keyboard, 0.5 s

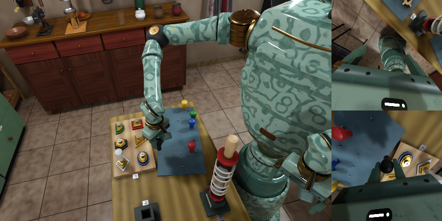R -73 703 514, 1 100 0, -67 1 -74, 33. L 325 590 242, -3 100 -2, -63 0 78, 110. Base. Camera 810, -4 70 71, 100 6 0

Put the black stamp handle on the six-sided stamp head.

R> a97 r11 w32 q55 x33
